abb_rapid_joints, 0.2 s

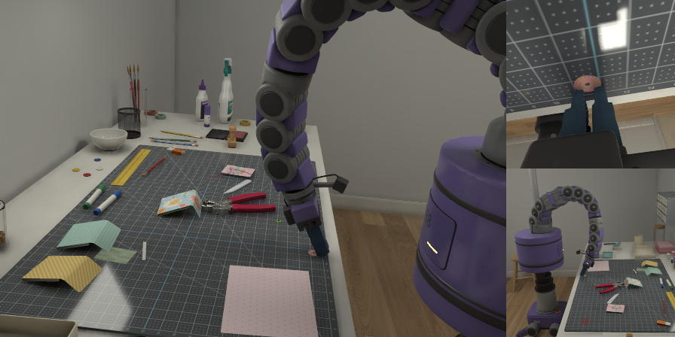R joints 35 22 -22 25 29 12 -27, 334 -144 23, -44 0 -90, 1 -100 0, 9. Torso joints 147. Base. Camera 436 741 524, 6 -93 -35, -99 -9 7
MoveAbsJ [34.9,22.0,-21.7,25.4,29.1,12.3,-26.9], vmax, fine, tool0;
g_MoveTo 9.3;
Set_torso [147.3];
Set_base [0.0,0.0,0.0];

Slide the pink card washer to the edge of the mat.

MoveAbsJ [34.8,21.8,-21.6,25.5,29.1,12.5,-27.0], vmax, fine, tool0;
g_MoveTo 9.6;
Set_base [0.0,0.1,0.0];
